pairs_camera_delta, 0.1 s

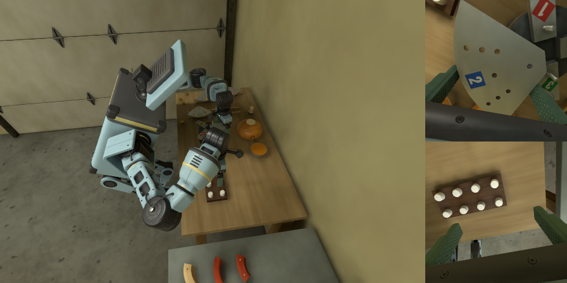R 21 130 885, 1 67 74, 14 74 -66, 110. L 56 -73 1175, -1 67 74, -41 -68 61, 105. Base. Camera 1769, 0 -67 -74

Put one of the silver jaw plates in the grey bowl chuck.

R: position x=+0 y=+0 z=+0 | L: position x=+0 y=+1 z=+1 grip=-9 | base forward=+0 left=+0 turn_left=+0.0
